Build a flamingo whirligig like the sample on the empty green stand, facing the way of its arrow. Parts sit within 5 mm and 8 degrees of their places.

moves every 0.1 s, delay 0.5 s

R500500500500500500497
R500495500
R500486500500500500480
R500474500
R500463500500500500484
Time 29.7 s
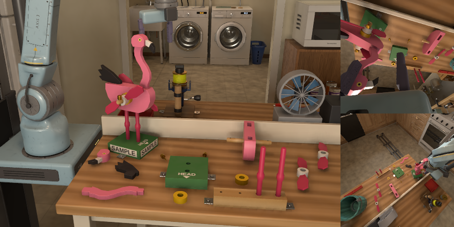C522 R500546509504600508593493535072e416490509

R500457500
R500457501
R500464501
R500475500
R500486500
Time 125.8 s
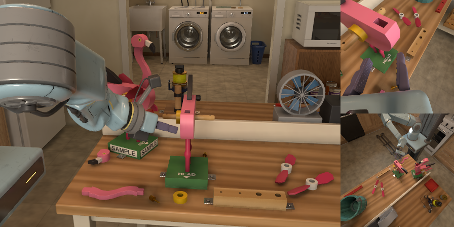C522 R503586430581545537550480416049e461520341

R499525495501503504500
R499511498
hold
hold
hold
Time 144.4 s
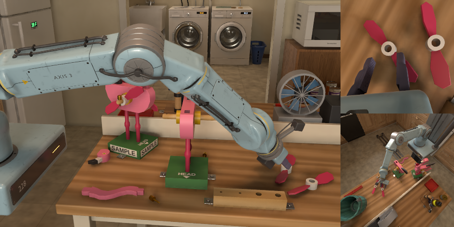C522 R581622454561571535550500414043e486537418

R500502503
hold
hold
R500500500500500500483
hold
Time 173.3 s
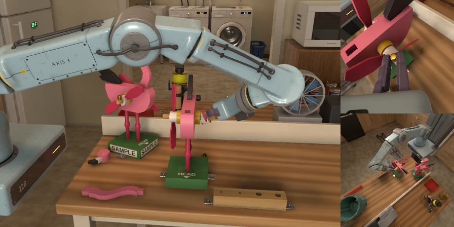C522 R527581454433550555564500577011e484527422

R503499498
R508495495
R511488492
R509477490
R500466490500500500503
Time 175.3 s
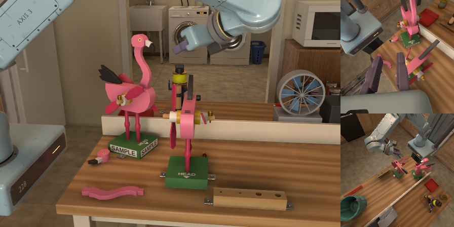C522 R508539448433550556564500577028e464491416

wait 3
B500502500
B500507500
B500516500
B500526500
B500535500
B500542500
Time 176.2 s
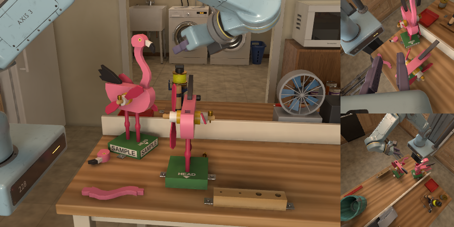C522 R509539448433550556564500577028e464491416

B500549500
B500555500
B500560500
B500563501
B499565501
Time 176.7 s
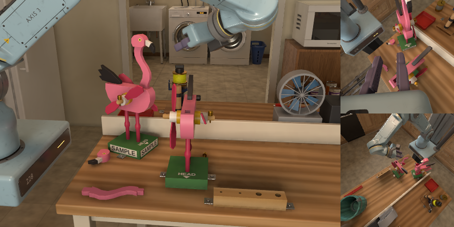C522 R510539458433550556564500577028e465491426

B499567500
B500566500
B500565500
B500562500
B500560500
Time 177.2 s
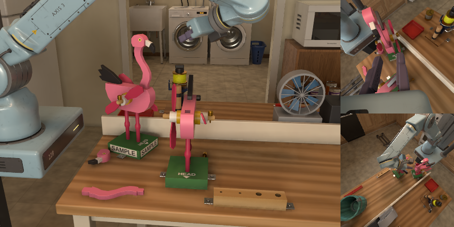C522 R513539488433550555564500577028e469491457

B500554500
B500547500
B500541500
B500534500
B500526500
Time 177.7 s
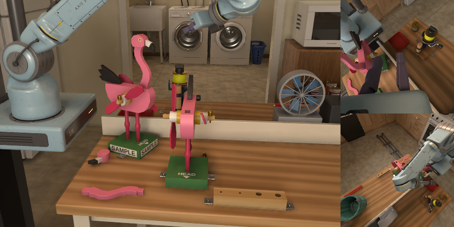C522 R517539524433550555564500577028e473491493

B500514500
hold
hold
hold
hold
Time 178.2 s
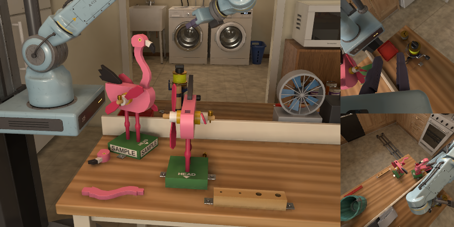C522 R521539550433550555564500577028e476491518

hold
hold
R499509493501495494500
R498519485501488487500
R498531476502482482500
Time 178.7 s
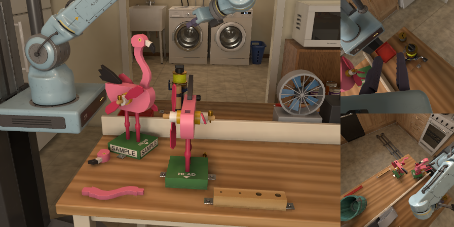C522 R521539553433550555564500577028e477491521

R498541470502477479500
R498547465502473478500
R498548464501471479500
R500548463500471481500
R501548462500470483500
R502548462499469485500
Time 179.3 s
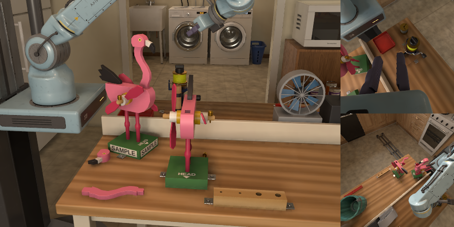C522 R520547547434560546549488586028e476491520

R503548462498468486500
R504547462497467488500
R505546462495467490500
R506546460494465492500
R507545461493464494500
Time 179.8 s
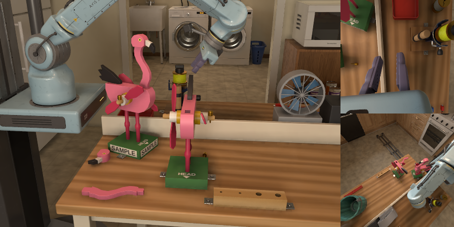C522 R520573527444582514492477597028e476492515

R507543462492465496500
R508539466491467497500e511517500
R507530474491473498500e510515502
R505520482493481499500e508511505
R503510490496490500500
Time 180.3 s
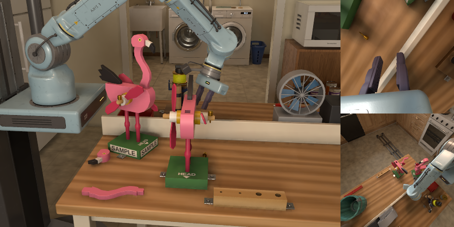C522 R522599507464591480432490573028e479498511

R501503497498497500500
hold
hold
R499507495
R498514491
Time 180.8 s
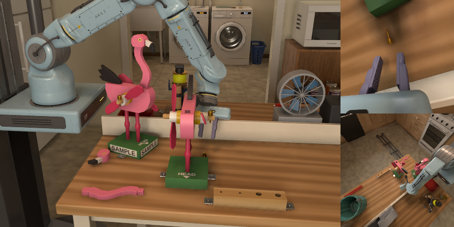C522 R525617491487587453404500527028e485506511

R498516490
R498515491
R498513492
R499511494500500500489
R502506496
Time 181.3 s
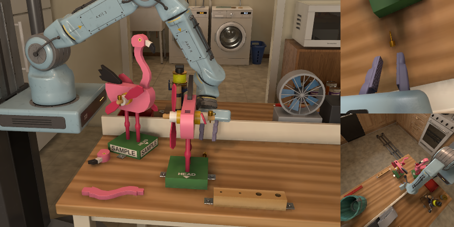C522 R525619489488586451403500524028e486507511

R504503497
hold
R501501500
R500500501500500500483
hold
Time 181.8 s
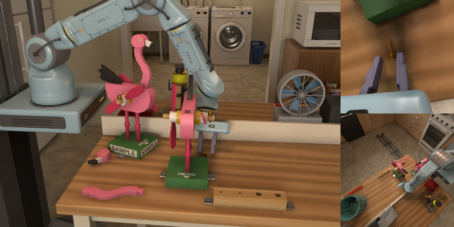C522 R524627485488586451403500525025e488513509

R500500500
hold
hold
hold
R500489501
